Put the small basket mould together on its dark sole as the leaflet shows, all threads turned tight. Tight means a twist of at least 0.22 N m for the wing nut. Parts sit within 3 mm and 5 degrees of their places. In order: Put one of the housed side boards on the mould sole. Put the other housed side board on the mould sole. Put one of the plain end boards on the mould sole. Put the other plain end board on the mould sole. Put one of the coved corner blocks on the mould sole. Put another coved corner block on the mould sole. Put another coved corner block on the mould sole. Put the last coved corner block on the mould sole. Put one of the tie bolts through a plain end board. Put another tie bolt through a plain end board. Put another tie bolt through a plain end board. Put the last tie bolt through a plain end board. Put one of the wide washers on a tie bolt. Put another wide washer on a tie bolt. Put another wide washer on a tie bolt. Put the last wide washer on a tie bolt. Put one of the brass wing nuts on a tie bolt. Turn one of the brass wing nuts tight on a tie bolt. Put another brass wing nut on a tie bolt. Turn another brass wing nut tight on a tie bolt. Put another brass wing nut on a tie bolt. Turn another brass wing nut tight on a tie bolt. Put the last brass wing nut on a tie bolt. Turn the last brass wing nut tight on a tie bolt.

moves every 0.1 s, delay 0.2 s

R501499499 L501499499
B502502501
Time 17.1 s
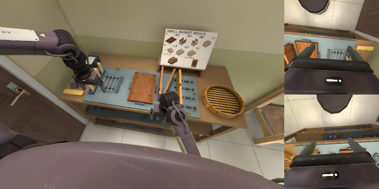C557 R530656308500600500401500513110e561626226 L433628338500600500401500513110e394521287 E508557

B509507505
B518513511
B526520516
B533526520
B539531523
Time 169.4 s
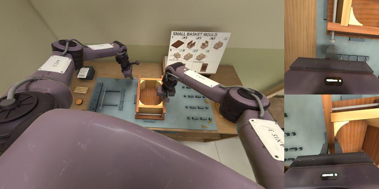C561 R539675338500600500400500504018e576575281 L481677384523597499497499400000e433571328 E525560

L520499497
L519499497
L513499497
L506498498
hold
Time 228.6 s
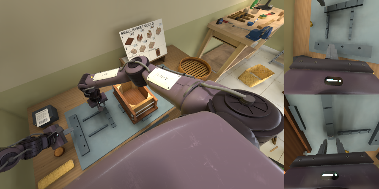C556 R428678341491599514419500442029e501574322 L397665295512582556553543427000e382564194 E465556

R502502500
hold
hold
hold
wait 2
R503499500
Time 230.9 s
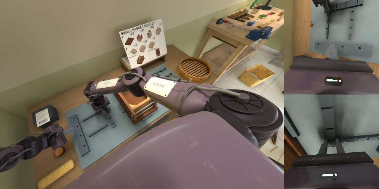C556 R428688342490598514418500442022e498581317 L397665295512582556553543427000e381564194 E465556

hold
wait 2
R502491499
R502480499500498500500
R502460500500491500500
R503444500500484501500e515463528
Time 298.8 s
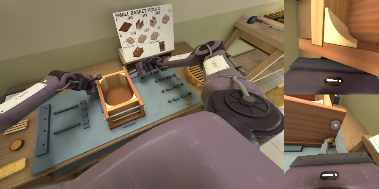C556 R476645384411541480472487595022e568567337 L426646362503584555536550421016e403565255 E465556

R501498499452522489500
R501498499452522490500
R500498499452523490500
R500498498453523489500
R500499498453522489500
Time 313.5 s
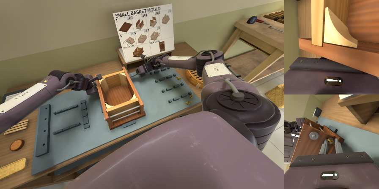C556 R475645384410537477515575564021e569574335 L426646362503584555536550421016e403565255 E465556

R500500498491504497497
R500500498491504498500
R500500498491504498500
R500500498491504497500
R500499498501499500500 L500499499
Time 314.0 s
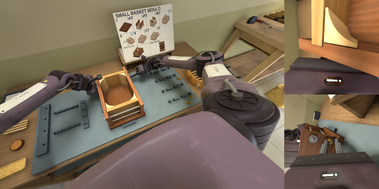C556 R475645384410537477522584550022e569575335 L426646362503584554536550421016e403565255 E465556

hold
R500499498503499501500
hold
hold
R500500499499500499500
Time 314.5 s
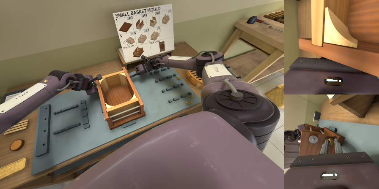C556 R475644384410537477521583551019e569575335 L426646362503584554536550421016e403565255 E465556

R500500498496502498500
R501501498493504497500
R501501498491504497500
R501501498491503498500
R501501498494502498500
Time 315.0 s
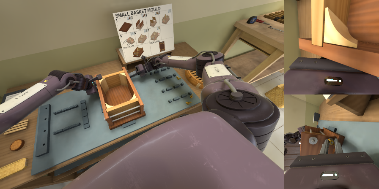C556 R475644384410537478525587543020e570575335 L426646362503584554536550421016e403565255 E465556

hold
hold
R501501497498501499500
R501501498490504497500
R501501498481508495500
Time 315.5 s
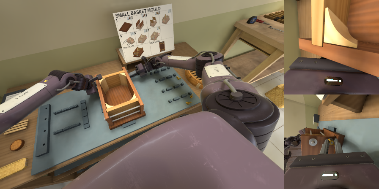C556 R475645384410537478528589537020e569575335 L426646362503584554536550421016e403565255 E465556

R501501498478510494500
R501501497477510494500
R501501497476510494500
R500501496475510494500
R501502495475509494500
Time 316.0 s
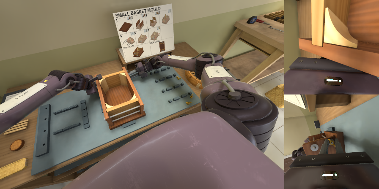C556 R475644385410537478539592496022e569577334 L426646362503584554536550421016e403565255 E465556

R501503493476509494500
R500498498501500500504 L500499498
hold
hold
hold
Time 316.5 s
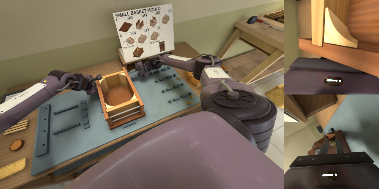C556 R475644385410537479541588478022e569578334 L426646362503584554536550421016e403565255 E465556

hold
R503498498500499501524 L500499498500500500514
R505498499
hold
hold
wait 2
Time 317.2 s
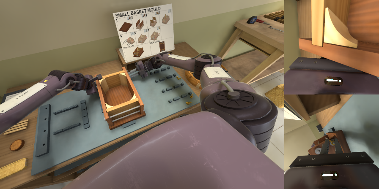C556 R476644386409536478541589479022e569578334 L426646362503584554536550421021e403565255 E465556

hold
R500498498
hold
hold
hold
hold
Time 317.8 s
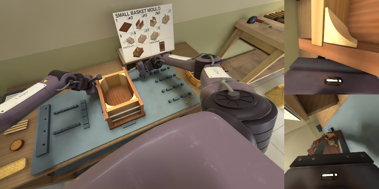C556 R476644386410537478541589479046e568578334 L426646362503584554536550421030e403565255 E465556

hold
R499499498
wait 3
R512495501 L495497496
R523493504 L491495491
R527493504501501499500 L497495478499500498500
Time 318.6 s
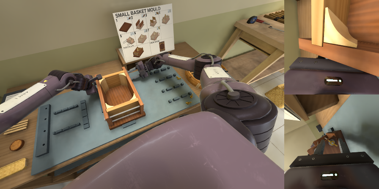C556 R478644386410537478541589479046e569577334 L425646362503584554536550421030e402565254 E465556

R529495501504500498500 L507498464498501496497
R542498500515498495500 L516500453495501493500
R557500500527497492497 L522501446492502489500
R565501501533496489500 L525500444491502488500
R566501500533494487500 L526501443490502488473
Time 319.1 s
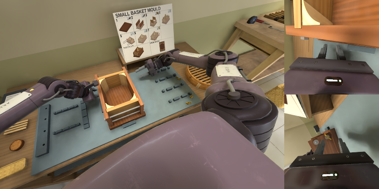C556 R500642389413547486548588500046e584569329 L430645342513587548539540417027e392564242 E465556

R564501501532492485500 L525502443489502487500
R563502501531491484487 L524501443489502487500
R564501501529490483500 L524501443489502488500
R566500501528489481500 L524501444490503488500
R567500501527488479500 L521500452491502490500
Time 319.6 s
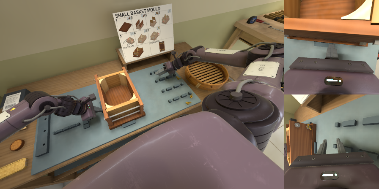C556 R535643390430570511564555554032e603555316 L444646312534589531543515411000e385566227 E465556

R564500500524487479500 L517500463492501492500
R552499501519489482500 L512500481
R539499501514491486497 L507500495498501498500
R523500500508494491500 L505500501
R511500500504498495500 L504500501
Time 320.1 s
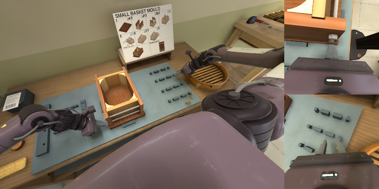C556 R566644392452582530559505580032e610546305 L452646297545587521542500409000e383568221 E465556

hold
R501498498 L502499499501500500529
R501498498500500500500 L501499499
R501499499
hold
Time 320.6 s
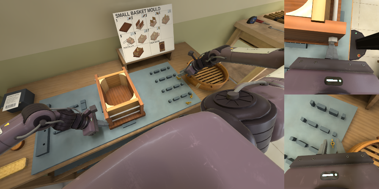C556 R569644392455583532558500582029e611545304 L453646297545587521541500409000e383568221 E465556

hold
hold
L500499499
hold
hold
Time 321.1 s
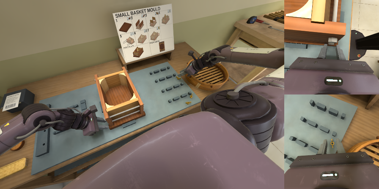C556 R569644392455583532558500582029e611545304 L453646297545587521541500409029e383568221 E465556

hold
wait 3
R499508499500498500500
R499518500501497501500 L500500499
R499520500 L501501500
R499517499500499500500 L503501500
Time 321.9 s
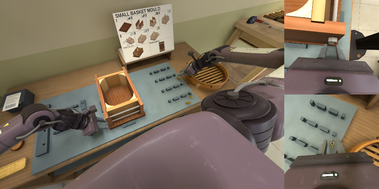C556 R569646393454583531556500583029e610547306 L453646297545587521541500409029e383568221 E465556

R499513498 L504500500
R500509498 L503500500
L502500500
R500500499 L501500499
hold
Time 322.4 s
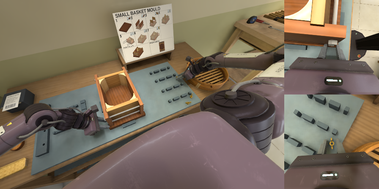C556 R569654392453583531555500584029e608549309 L454646298545587521541500409029e383569222 E465556

R500499499500500500471 L500499498500500500471
hold
hold
L499500499
hold
hold
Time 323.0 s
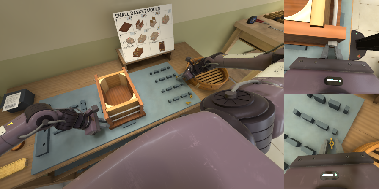C556 R569655393453583531555500584015e608549309 L454646298545587521541500409016e383569223 E465556

hold
hold
hold
hold
hold
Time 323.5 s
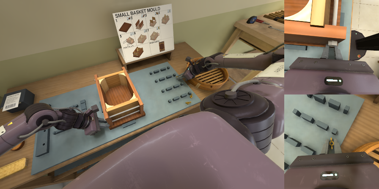C556 R569655393453583531555500584015e608549309 L454646298545587521541500409016e383569223 E465556

R499499499
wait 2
R500492499
R499483498499501501500 L500500499
R495468494493507506500
R489456486487514512500
R481459475482518515500e512491478
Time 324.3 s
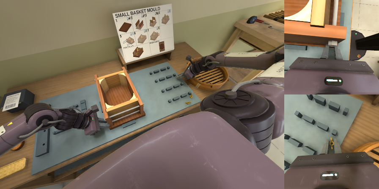C556 R568650392452583530557503582015e609547306 L454646298545587521541500409016e383569222 E465556

R473470465479520516500
R468484460478520516500
R467494457476519515500
R466497457476519514500
R466497456475518514500
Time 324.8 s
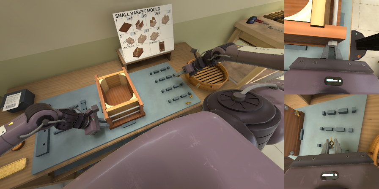C556 R556635376439577520574546549015e615543295 L454647298545587521541500409016e383569223 E465556

R466498455474518513500
R466498456473517512500e505505489
R466498456473516511500e504507490
R466498456472516510500e503507492
R467499456472515509500
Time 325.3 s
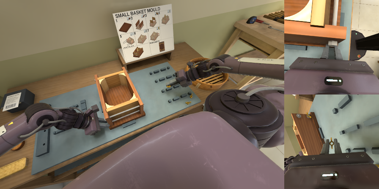C556 R537634353427567507567574493015e617544288 L454647298545587521541500409016e383569223 E465556

R467500456471514509500
R467506457470514508500
R468510460471512507500
R472512468475510506500
R476511478480507504500
